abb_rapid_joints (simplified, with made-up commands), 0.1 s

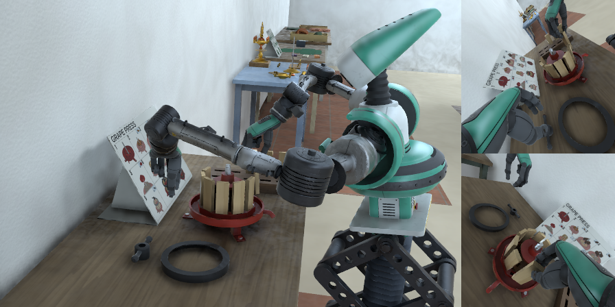R joints 113 29 -88 128 69 -75 72, 376 60 201, 0 0 -100, 85 53 0, 7, tips 15 41 124, 21 64 127, 3 63 126, -10 40 66, -21 39 60. L joints 133 85 -114 91 124 -79 -58, 467 403 213, 0 0 -100, -45 89 0, 28, tips 15 -26 125, 23 -69 125, 6 -69 125, -10 -40 67, -22 -39 60. Torso joints 214. Base. Camera -129 1407 697, 38 -87 -32, -91 -42 4
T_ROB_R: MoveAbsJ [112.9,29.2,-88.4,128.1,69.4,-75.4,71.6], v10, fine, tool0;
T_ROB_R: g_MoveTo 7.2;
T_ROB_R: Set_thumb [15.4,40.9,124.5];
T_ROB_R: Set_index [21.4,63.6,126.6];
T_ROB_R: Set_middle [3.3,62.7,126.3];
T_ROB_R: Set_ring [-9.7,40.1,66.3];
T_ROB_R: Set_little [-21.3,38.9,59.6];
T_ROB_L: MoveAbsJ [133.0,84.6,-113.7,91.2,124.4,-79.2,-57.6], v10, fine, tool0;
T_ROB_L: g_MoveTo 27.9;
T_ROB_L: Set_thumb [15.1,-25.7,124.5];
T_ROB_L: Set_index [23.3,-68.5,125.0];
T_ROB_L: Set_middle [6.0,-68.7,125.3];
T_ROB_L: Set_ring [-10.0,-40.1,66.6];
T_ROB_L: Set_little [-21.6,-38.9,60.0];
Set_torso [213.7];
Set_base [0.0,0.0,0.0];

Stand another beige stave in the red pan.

T_ROB_R: MoveAbsJ [110.5,28.5,-90.5,127.4,65.7,-73.3,71.5], v200, fine, tool0;
T_ROB_R: g_MoveTo 0.0;
T_ROB_R: Set_thumb [15.7,53.0,120.2];
T_ROB_R: Set_index [21.1,58.6,125.5];
T_ROB_R: Set_middle [3.7,57.3,124.3];
T_ROB_R: Set_ring [-9.7,40.9,65.9];
T_ROB_R: Set_little [-21.0,38.9,58.9];
T_ROB_L: g_MoveTo 28.0;
T_ROB_L: Set_thumb [15.2,-25.5,124.5];
T_ROB_L: Set_index [23.3,-68.4,125.0];
T_ROB_L: Set_middle [5.5,-69.1,124.8];
T_ROB_L: Set_ring [-10.0,-40.9,66.2];
T_ROB_L: Set_little [-21.4,-38.9,60.0];
